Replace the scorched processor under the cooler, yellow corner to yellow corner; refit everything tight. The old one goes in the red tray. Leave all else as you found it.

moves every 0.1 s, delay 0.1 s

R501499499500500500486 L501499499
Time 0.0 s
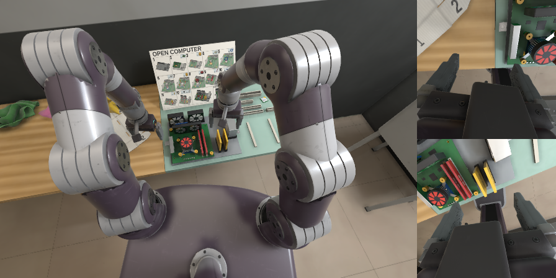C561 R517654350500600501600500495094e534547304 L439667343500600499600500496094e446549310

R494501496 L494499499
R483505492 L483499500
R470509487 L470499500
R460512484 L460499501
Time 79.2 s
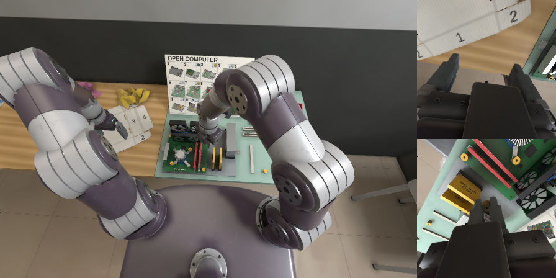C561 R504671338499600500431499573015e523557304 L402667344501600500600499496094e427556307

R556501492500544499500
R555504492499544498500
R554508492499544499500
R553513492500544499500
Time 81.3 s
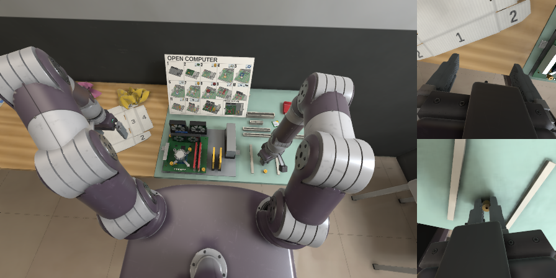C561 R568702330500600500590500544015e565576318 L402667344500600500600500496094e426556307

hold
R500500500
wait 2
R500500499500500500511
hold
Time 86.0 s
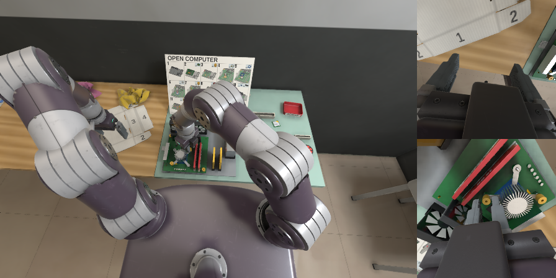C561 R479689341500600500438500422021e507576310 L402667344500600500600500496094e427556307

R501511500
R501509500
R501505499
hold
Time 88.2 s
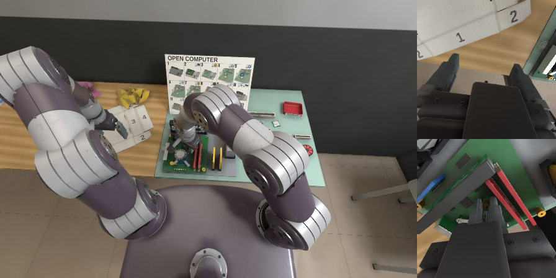C561 R479694342500600500594500466014e506580311 L402667344500600500600500496094e427556307

R501499499500447500500
R501499499500447500500
R501499499500447500500
R501499499500446500500
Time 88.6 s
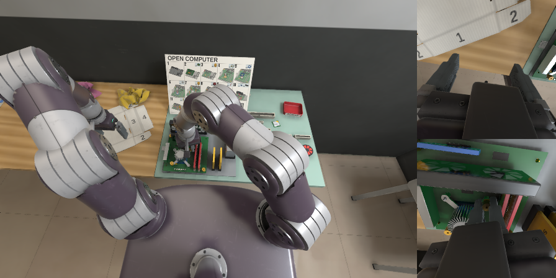C561 R479694342500600500590500543014e506580311 L402667344500600500600500496094e427556307

R501499499500446500500
R501499499500447500500
R501499499499447500500
R501499499499447500500
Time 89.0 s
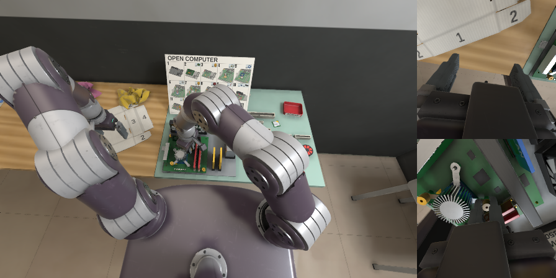C561 R479694342500600500542500591014e506580311 L402667344500600500600500496094e427556307

R501499499500447500500
R501499499500446500500
R501499499500446501500
R501499499500446501500
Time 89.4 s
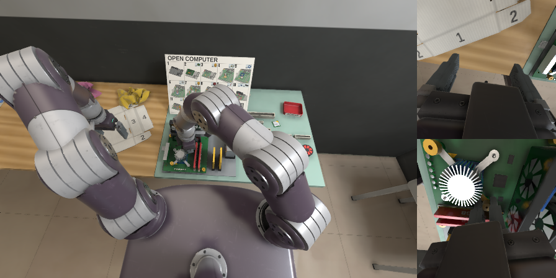C561 R479694342500600500465500593014e506580311 L402667344500600500600500496094e427556307

R501499499500447500500
R501499499500447500500
R501499499500447500500
R501499499500447500500
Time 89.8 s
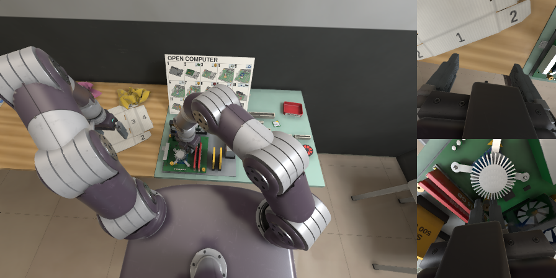C561 R479694342500600500409500541014e506579311 L402667344500600500600500496094e427556307

R501499499500447500500
R501499499500446500500
R501499499499450500500
R501499499500469500500
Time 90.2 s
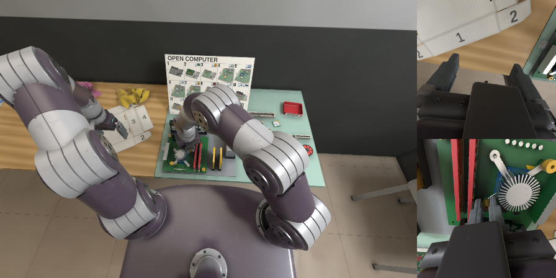C561 R479694342500600500407500464014e506579311 L402667344500600500600500496094e427556307

R501499499500488500500
hold
hold
R501499499500505500510
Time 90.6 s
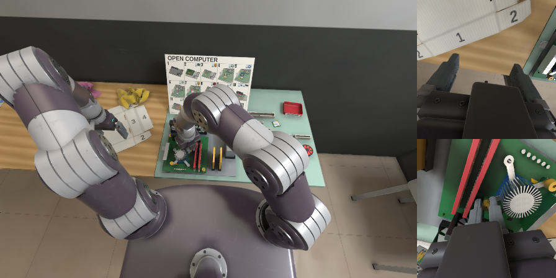C561 R479694342500600500415500447014e506579311 L402667344500600500600500496094e427556307

R501499499500513500507
R501499499500530500500
R501499499500547500500
R501499499500555500500
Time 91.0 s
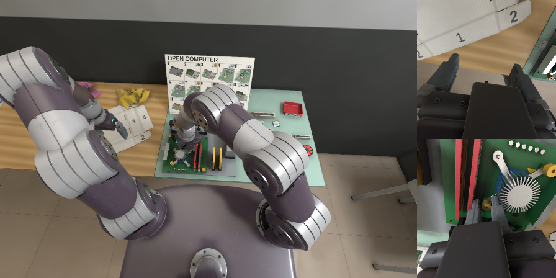C561 R479694342500600500401500486021e506579311 L402667344500600500600500496094e427556307

R501500499500556499500
R501500499500556499500
R501499499501556500500
R501499499501557500500
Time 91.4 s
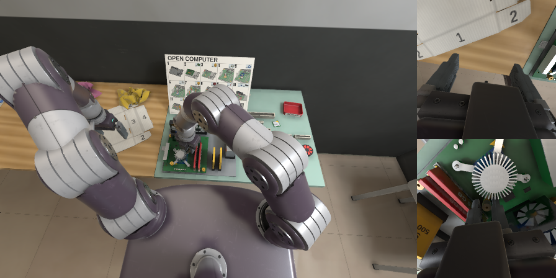C561 R479694342500600500417500555021e506580311 L402667344500600500600500496094e427556307

R501499499500557500500
R501499499500556500500
R501499499500556500500
R501499499500557500500
